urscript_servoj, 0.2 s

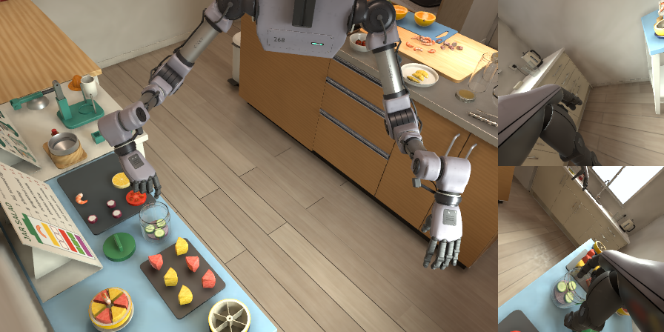R joints 14 38 93 66 -80 -58, 513 -409 143, 11 -5 -99, 51 86 1, 43, tips 15 7 124, 24 86 126, 5 44 74, -11 40 66, -27 38 59. L joints 23 24 89 24 -75 0, 592 424 175, 0 0 -100, -100 0 0, 96, tips 15 12 123, 26 -105 124, 5 -106 125, -16 -106 122, -40 -102 103. Torso joints 693. Base. Camera 1335 -1 1144, -70 -8 -71, -15 99 4
servoj([0.2525, 0.6570, 1.6201, 1.1590, -1.4029, -1.0183]) # right
rq_move(141) # right
set_thumb([0.015, 0.007, 0.124]) # right
set_index([0.024, 0.086, 0.126]) # right
set_middle([0.005, 0.044, 0.074]) # right
set_ring([-0.011, 0.040, 0.066]) # right
set_little([-0.027, 0.038, 0.059]) # right
servoj([0.4070, 0.4179, 1.5520, 0.4208, -1.3149, -0.0077]) # left
rq_move(0) # left
set_thumb([0.015, 0.012, 0.123]) # left
set_index([0.026, -0.105, 0.124]) # left
set_middle([0.005, -0.106, 0.125]) # left
set_ring([-0.016, -0.106, 0.122]) # left
set_little([-0.040, -0.102, 0.103]) # left
set_torso([0.693])
set_base([0.000, 0.000, 0.0000])

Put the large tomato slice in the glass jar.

servoj([0.2003, 0.7606, 1.5554, 1.2896, -1.3638, -1.0720]) # right
rq_move(114) # right
set_thumb([0.015, 0.001, 0.124]) # right
set_index([0.025, 0.092, 0.125]) # right
set_middle([0.005, 0.043, 0.074]) # right
set_ring([-0.011, 0.041, 0.066]) # right
servoj([0.4071, 0.4175, 1.5524, 0.4193, -1.3153, -0.0077]) # left
set_base([0.000, 0.000, 0.0001])
